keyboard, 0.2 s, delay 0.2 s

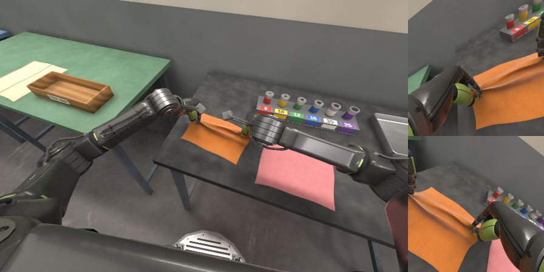R 150 480 390, -13 98 16, 34 -11 93, 0, tips 16 39 124, 16 53 125, 6 45 64, -10 43 57, -22 42 52. L -25 481 454, 20 98 4, -34 11 -93, 0, tips 15 -38 124, 17 -53 125, 6 -45 64, -10 -43 57, -22 -41 52. Base. Head 10 52. Camera 542, 0 79 61, 100 0 0

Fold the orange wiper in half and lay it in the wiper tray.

R> ring 0 -1 0
